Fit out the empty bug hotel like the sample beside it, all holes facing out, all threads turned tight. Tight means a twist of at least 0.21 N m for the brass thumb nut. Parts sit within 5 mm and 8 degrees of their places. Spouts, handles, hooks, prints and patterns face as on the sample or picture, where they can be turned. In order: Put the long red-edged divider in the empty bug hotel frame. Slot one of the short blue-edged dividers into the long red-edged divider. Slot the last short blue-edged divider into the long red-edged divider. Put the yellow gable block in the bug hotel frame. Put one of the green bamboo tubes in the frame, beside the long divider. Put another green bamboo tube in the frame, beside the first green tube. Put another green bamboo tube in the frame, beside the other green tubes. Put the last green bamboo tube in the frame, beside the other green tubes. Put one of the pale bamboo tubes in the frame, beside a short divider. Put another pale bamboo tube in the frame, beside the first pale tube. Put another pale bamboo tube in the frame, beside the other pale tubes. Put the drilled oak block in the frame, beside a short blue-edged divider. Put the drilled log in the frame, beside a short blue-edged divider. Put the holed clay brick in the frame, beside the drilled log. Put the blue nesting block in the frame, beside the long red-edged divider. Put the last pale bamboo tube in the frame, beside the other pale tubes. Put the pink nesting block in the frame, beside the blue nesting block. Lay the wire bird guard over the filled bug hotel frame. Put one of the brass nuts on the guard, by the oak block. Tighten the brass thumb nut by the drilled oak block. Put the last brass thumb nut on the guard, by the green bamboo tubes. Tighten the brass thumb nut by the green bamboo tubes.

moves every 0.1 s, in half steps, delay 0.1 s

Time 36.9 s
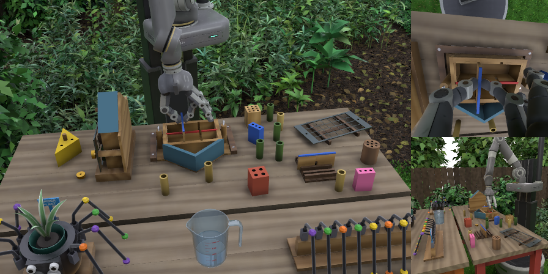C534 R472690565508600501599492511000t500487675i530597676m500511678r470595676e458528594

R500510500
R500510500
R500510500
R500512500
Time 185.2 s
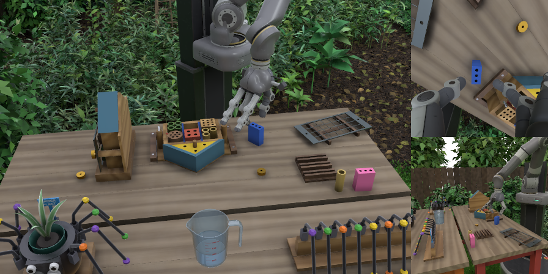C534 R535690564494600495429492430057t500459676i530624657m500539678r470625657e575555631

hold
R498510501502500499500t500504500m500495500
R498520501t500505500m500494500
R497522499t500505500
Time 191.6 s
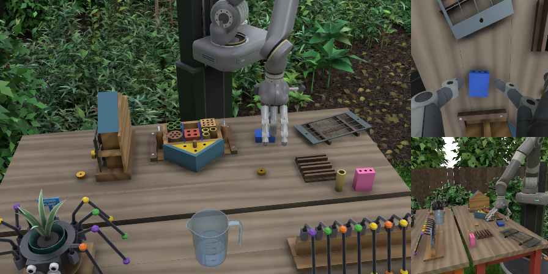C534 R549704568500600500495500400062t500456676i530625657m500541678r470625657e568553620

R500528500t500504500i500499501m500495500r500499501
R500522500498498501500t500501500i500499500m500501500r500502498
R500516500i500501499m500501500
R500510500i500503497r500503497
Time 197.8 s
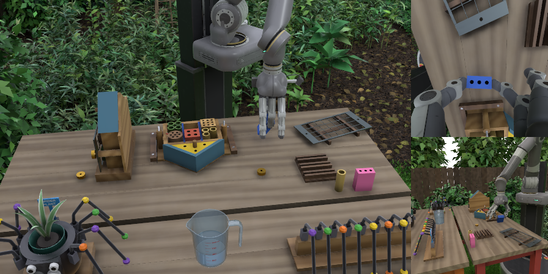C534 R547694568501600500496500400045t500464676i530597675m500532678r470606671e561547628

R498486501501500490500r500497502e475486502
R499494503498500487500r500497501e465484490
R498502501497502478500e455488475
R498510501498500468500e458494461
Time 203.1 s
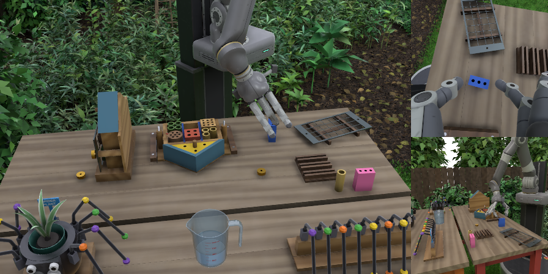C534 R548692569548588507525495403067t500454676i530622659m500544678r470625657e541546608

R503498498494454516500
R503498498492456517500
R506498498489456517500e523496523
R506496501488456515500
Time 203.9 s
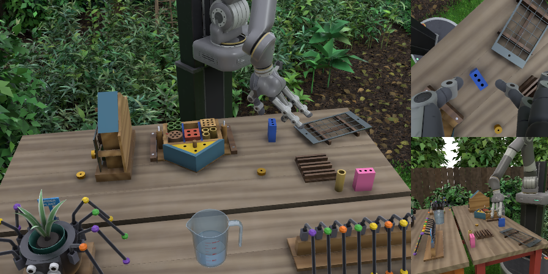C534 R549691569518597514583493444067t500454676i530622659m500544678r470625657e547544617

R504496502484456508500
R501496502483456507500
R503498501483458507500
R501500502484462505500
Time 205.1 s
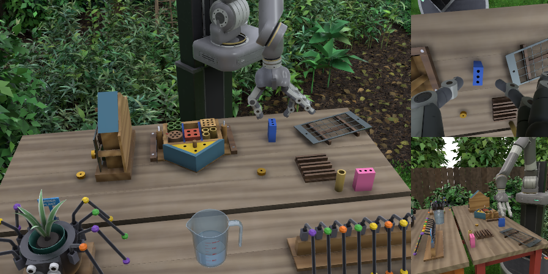C534 R550690569507600500600493496067t500454676i530622659m500544678r470625657e542540625

R499518503500502500500e517508489
R498520501t500505500m500495500
R498516501t500505500m500495500
R498514501t500505500m500495500
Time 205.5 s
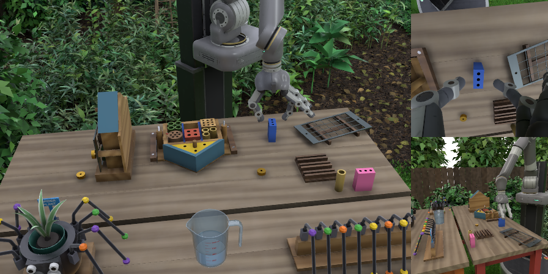C534 R550694570507600500600493495057t500459676i530624657m500538678r470625657e545541622

R500514500t500505500m500495500
R502512499t500505500m500495500
R500510500t500505500m500495500
R500508500t500505500m500495500
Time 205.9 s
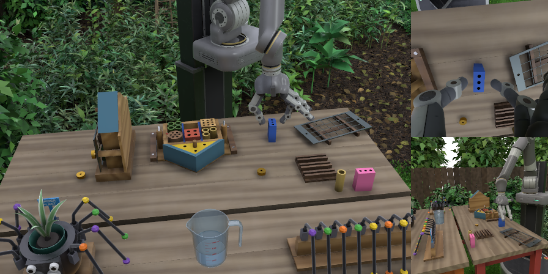C534 R550697570507600500600493495045t500464676i530624657m500532678r470625657e546543620

R500508500t500505500m500495500
R500506500t500505500m500495500
R500504500t500505500m500495500
Rt500505500m500495500
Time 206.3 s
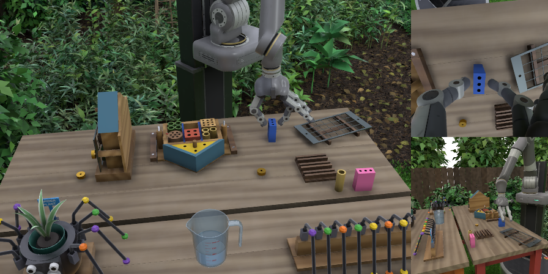C534 R550698570507600500600493495033t500470676i530624657m500526678r470625657e547543618

Rt500505500m500495500
Rt500505500m500495500
Rt500505500m500495500
Rt500505500m500495500
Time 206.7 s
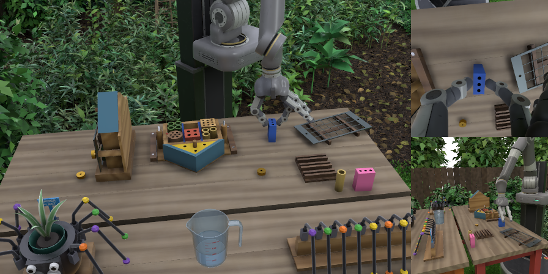C534 R550699570507600500600493495023t500475676i530624657m500521678r470625657e547543618

Rt500501500m500497499
Rt500504498i500496503m500491496r500496503
Rt500508497i500493506m500486494r500493506
R500498500t500510496i500492506m500485494r500493506
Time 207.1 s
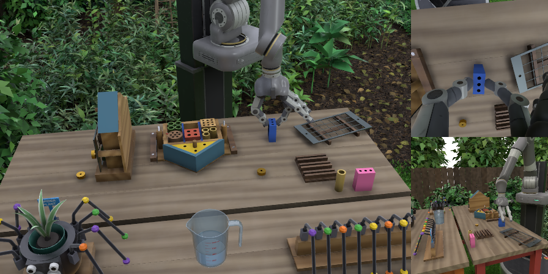C534 R550699570507600500600493495020t500476676i530621660m500519677r470621660e547543618

R497486499500502500500t500511497i500492506m500485495r500492506
R493472500500504500500i500492506r500492506
R481464500500510500500t500510497i500492505r500492505
R467460498500518500500i500492505r500492505
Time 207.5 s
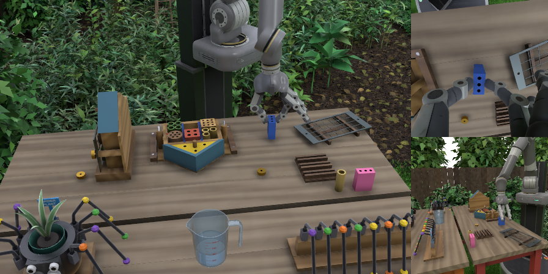C534 R548693570507600499599493491019t500477676i530611667m500519678r470612667e543541623

R445452496500532500500i500492505r500492505
R423444496501546502500i500492505r500492505
R413440495501550502500i500492504r500492505
R415442494501550502500i500492504r500491504
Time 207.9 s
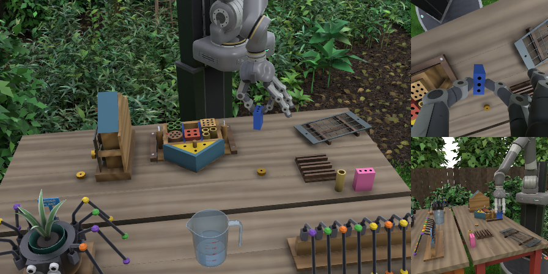C534 R532681569507600497592492461019t500477676i530601673m500519678r470602673e530535633

R416448493501548502500i500493503r500494503
R417454494501548502500r500495502
R417470494501548502500
R419488493501548502500
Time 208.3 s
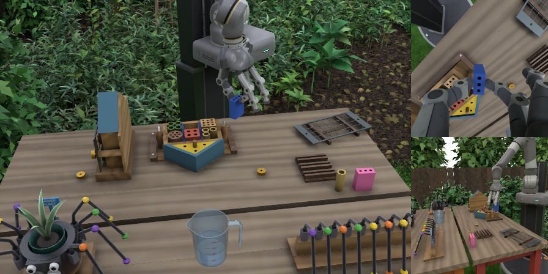C534 R514671568506600495571492430019t500477676i530595676m500519678r470595676e516533641

R418498492501548502500
R415504491499548503500
R415510494499550503500e546508453
R417516494501548502500e554514436
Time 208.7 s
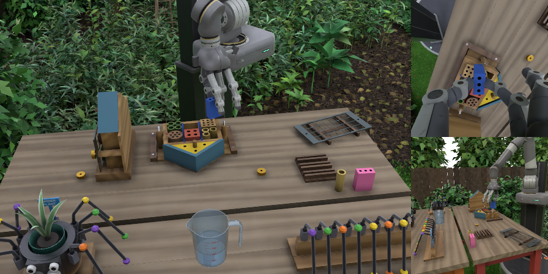C534 R495672566503600494540493409019t500477676i530595676m500519678r470595676e521534635

R428520492501542502500e541518435
R439520495498534501500e524518441
R456520498498526501500e514514452
R471518500501516502500
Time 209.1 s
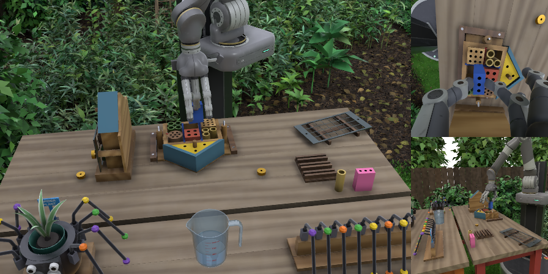C534 R481677565502600493513493401019t500477676i530595676m500519678r470595676e528538621

R486510500501508502500
hold
R500500500
hold
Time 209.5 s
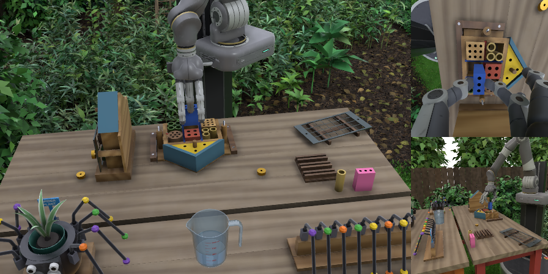C534 R480678565501600494510493401019t500477676i530595676m500519678r470595676e528539619

hold
hold
R502502499
R502506499498498501500
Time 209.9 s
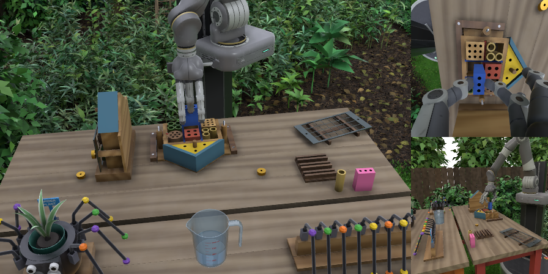C534 R480678565501600494510493401019t500477676i530595676m500519678r470595676e529539618

R501510497
R500510500500500500500
R500510500
R500510500
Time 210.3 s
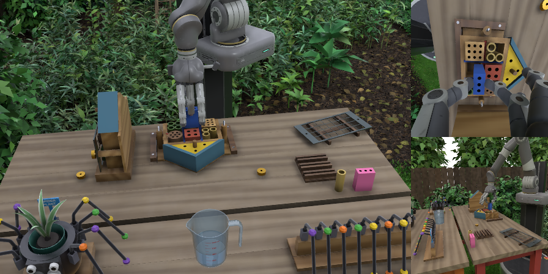C534 R480681564500600493511493401019t500477676i530595676m500519678r470595676e529540616

R500512500
R500512500
R500510500
R500510500
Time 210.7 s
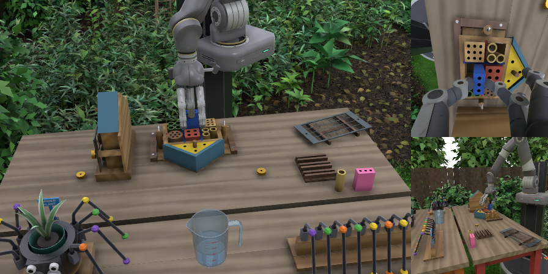C534 R480683564500600493511493401019t500477676i530595676m500519678r470595676e529541614

R500510500
R500510500
R500510500
R500510500
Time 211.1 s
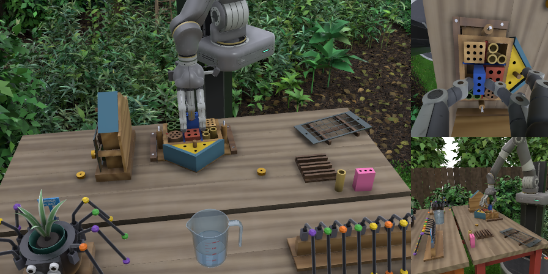C534 R480686564500600493511493401019t500477676i530595676m500519678r470595676e528542611

R500510500
R500510500
R500510500
R500512500
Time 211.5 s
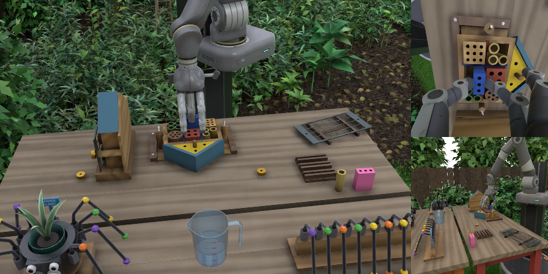C534 R480688564500600493511493401019t500477676i530595676m500519678r470595676e528543609

R502512499
R501510497
R499510498
R500510500
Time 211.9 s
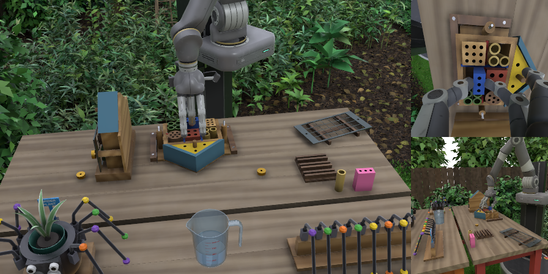C534 R480691564500600493511493401019t500477676i530595676m500519678r470595676e528544607

R500510500
R500508500
hold
hold
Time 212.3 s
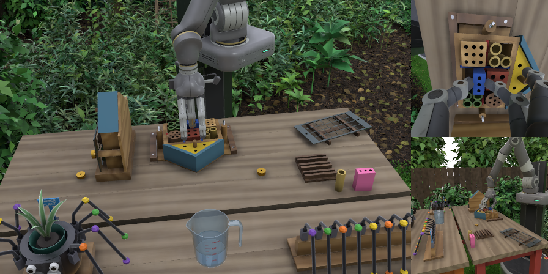C534 R480692564500600493511493401019t500477676i530595676m500519678r470595676e527545605

hold
Rt500506498m500492497
R500500500500502500500t500501500m500499500
Rt500499500m500501500
Rt500497500m500502500
Rt500496500m500503500
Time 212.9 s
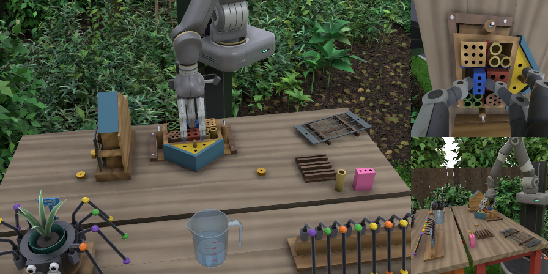C534 R480692564500600493510493401023t500476676i530595676m500521678r470595676e528545605

hold
Rt500499500i500511495m500502500r500511494
R502496499t500495500i500516491m500506500r500517491
R503486498500498500500t500492500i500520488m500510500r500517490
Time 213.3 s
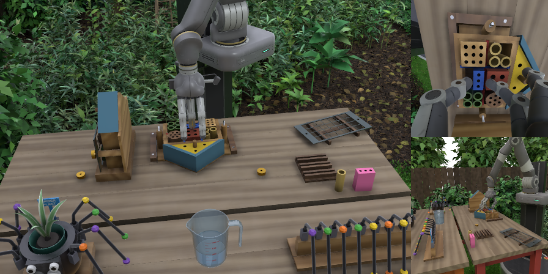C534 R480692564500600493510493401028t500473676i530600673m500524678r470600673e528545605

R508480495500496500500i500518488r500515490
R513480491500492500500i500514490r500513491
R523484485500484500500r500510493
R545492473500474500500i500504497r500506495
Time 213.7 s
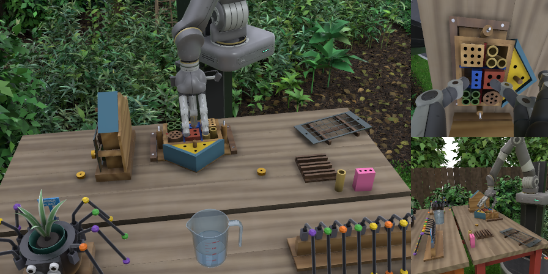C534 R482688562500600493515493401045t500465676i530621660m500533678r470621661e529543610

R562498464500464500500i500502498
R574502456500456500500e525506498
R577502454500452500500r500501499
R581502452500452500500
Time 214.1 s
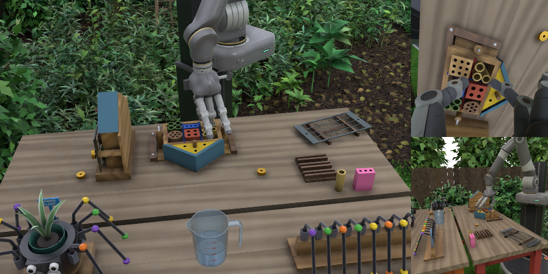C534 R497688554502600494543493410046t500465676i530621660m500534678r470624657e534544610

R581500452499452498500i500503497
R581502452499452498500i500503497
R579502453500452500500i500503497
R579502453502454499500i500503497
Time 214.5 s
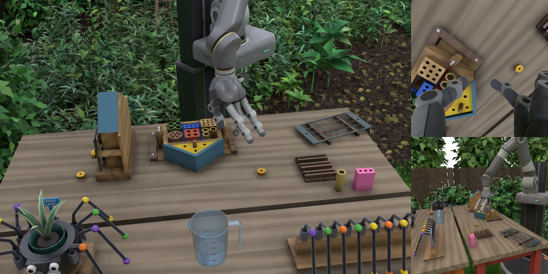C534 R515688543504600495574494433046t500465676i530619662m500534678r470624657e538546607

R581502452501454497500i500503497e525518479
R581502452499452498500i500503497
R581502452499452498500
R579502453499452498500i500505496
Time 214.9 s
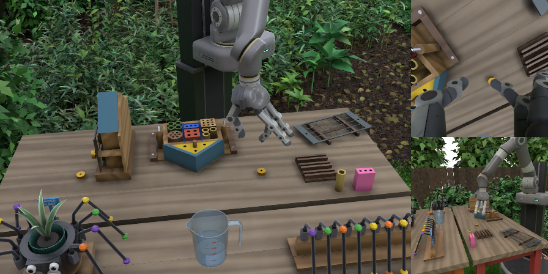C534 R533689532506600498593494464046t500465676i530616664m500534678r470624657e544551602

R578502451499454498500
R581500452499454498500i500506495
R581500452499452498500i500505496
R579502453499452498500i500504496e526532471
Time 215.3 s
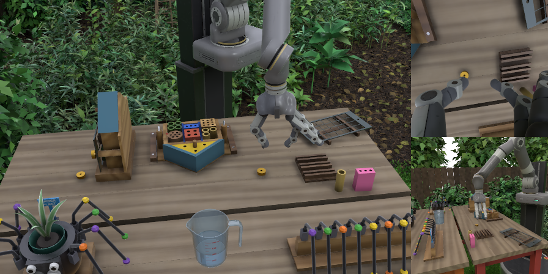C534 R551689522507600500600493501046t500465676i530621660m500534678r470624657e548557596

R579502453500452500500
R581502452500452500500
R580502450499454498500
R580502450499454498500
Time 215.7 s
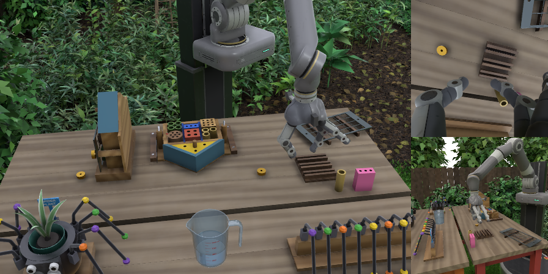C534 R569689511506600503592493538046t500465676i530624657m500534678r470624657e554566588

R577502454499454498500
R572504457499458498500
R560502463499464498500
R545500473499474498500
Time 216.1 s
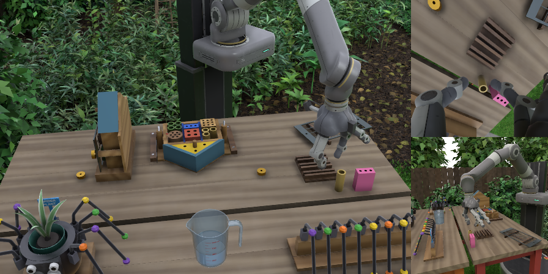C534 R586690501505600506574493566046t500465676i530624657m500534678r470624657e557577580

R530500483497484499500
R513500494
R503500501500498500500
hold
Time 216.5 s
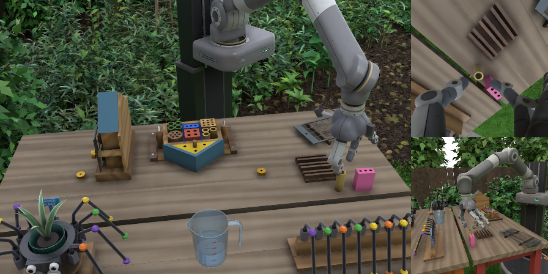C534 R591690498504600506567493574046t500465676i530624657m500534678r470624657e559580579

hold
R498516501499500498500t500506500m500494500
R498530504
R498532504m500494500e509512499
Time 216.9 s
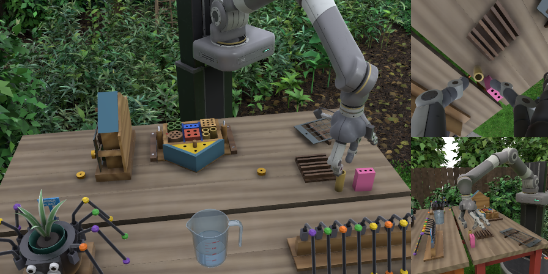C534 R591694498505600505567493574038t500468676i530624657m500530678r470624657e558581578

R501526502t500505500m500494500
R501518502t500505500m500494500
R500514500t500505500m500494500
R499508498t500505500m500494500
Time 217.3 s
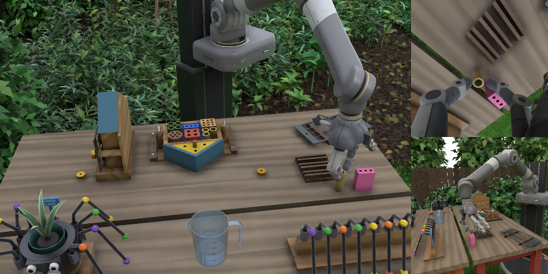C534 R591698499505600505567493574026t500474676i530624657m500523678r470624657e560583578

Rt500505500m500494500
Rt500501500m500498500
Rt500504498i500498502m500493497r500498501
Rt500507497i500494505m500488495r500493506
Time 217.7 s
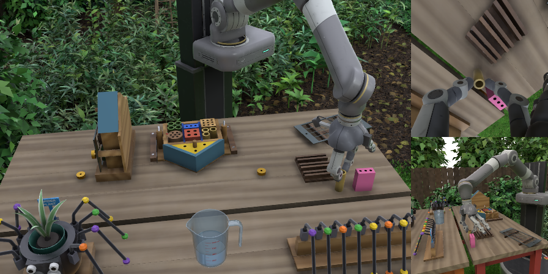C534 R591698498505600505567493574021t500476676i530624657m500520679r470624658e560583578

Rt500510496i500493506m500485493r500493506
Ri500492506m500486495r500492506
Rt500510497i500492506m500486495r500492506
R498498501i500492506r500492506
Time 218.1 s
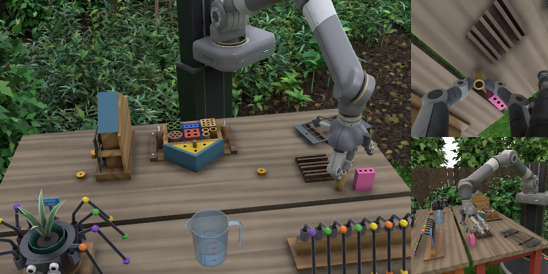C534 R591698498505600505567493574019t500477675i530615665m500519678r470614665e560583578

R497488502500502500500i500492505r500492505
R495476503500506500500i500492505r500492505
R488468508500514500500i500492505r500492505
R480468513500522500500i500492505r500492505
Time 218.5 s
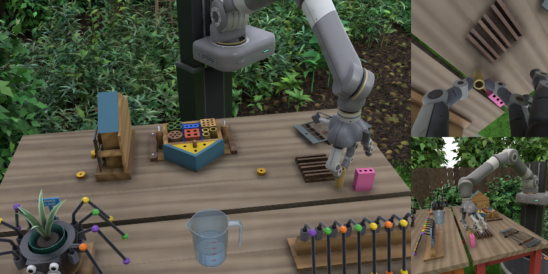C534 R590694499505600505571493570019t500477676i530605671m500519678r470605672e559579580

R464472521500536500500i500492504r500493504
R448476530500552500500
R441482534500562500500i500496502
R438486536501564502500i500497501
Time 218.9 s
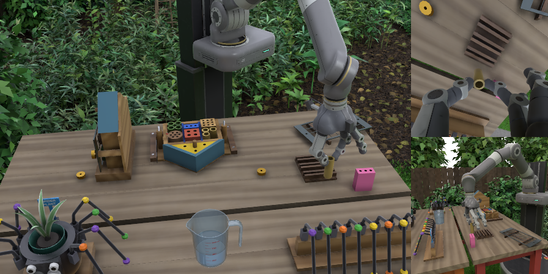C534 R579689505507600502591493540019t500477676i530597675m500519678r470598675e556569587

R436488537503566501500e498460537
R436488537500566500500
R438490536501564502500
R438490536501564502500
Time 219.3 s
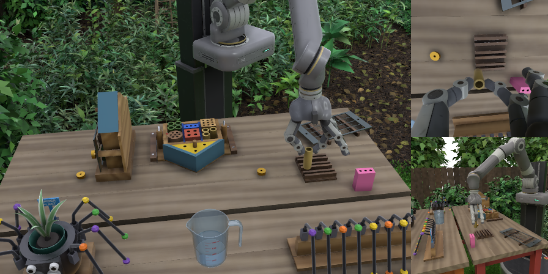C534 R565686513507600499599493490019t500477676i530595676m500519678r470598675e555560595

R438490536500566500500
R439490538500566500500
R438488536501564502500
R438490536503564501500e504484531
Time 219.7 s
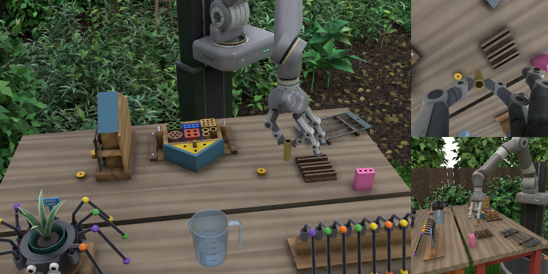C534 R551684521506600495581492442019t500477676i530595676m500519678r470598675e553554603

R439490538503564501500
R439490538501566502500
R438488536501566502500
R438490536501564502500
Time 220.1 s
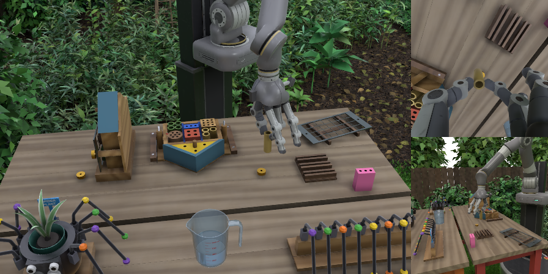C534 R537681530503600493542493409019t500477676i530595676m500519678r470598675e553550609

R439490535501564502500
R439490535500566500500e510494519
R438490536500566500500e515498516
R438490536501564502500
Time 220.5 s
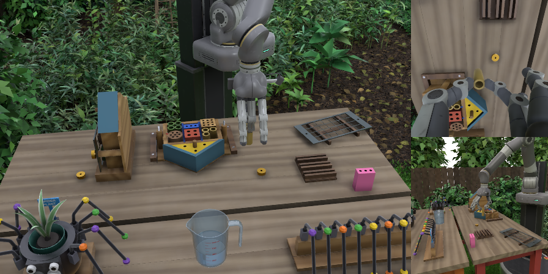C534 R523679538500600492492492401019t500477676i530595676m500519678r470598675e555549614

R438490536501564502500
R438490536501566502500
R439490535501566502500
R441490534502562499500
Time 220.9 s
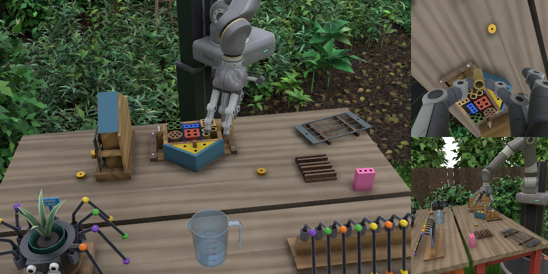C534 R509677546496600494444493418019t500477676i530595676m500519678r470598675e557549615

R451496527500550500500e517514489
R464502519501536502500
R479506511501524502500
R484510508501516502500
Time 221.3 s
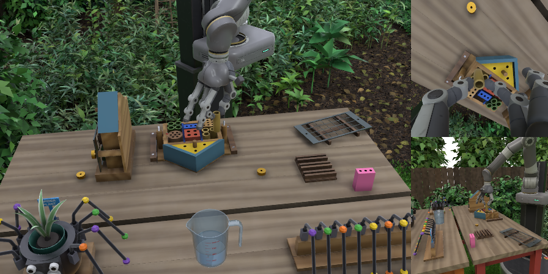C534 R500677551494600496421493439019t500477676i530595676m500519678r470598675e560552613

R490508507
hold
R500500500500500500500
R500500500
hold
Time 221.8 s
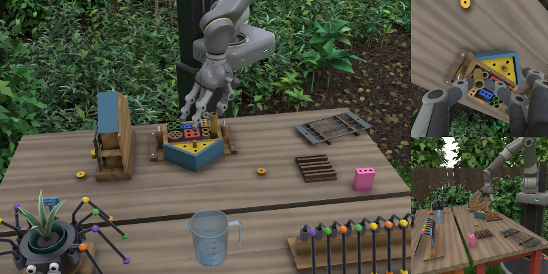C534 R499678551494600496419493441019t500477676i530595676m500519678r470598675e561553612

R502504499501500497500
R501506497
R501508497
R502510499
